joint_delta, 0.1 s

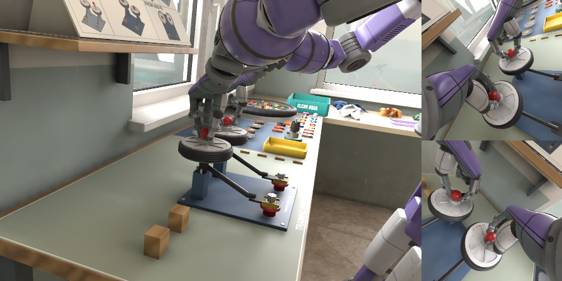R joints 45 35 -60 102 27 -62 38, 456 -75 165, -1 0 -100, 93 37 -1, 18, tips 14 29 124, 25 61 125, 5 63 125, -10 40 59. L joints 64 41 -83 97 49 -43 22, 456 74 165, -1 1 -100, -73 68 1, 18, tips 14 -30 124, 24 -64 125, 6 -63 125, -10 -41 59. Torso joints 534. Base. Camera 231 756 349, 29 -92 -27, -94 -33 10

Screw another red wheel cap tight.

R467447528514369372667485t504528489i497487495m500486494r500501498 L561497438438750565181485t503474490i497513496m499514494r500499498
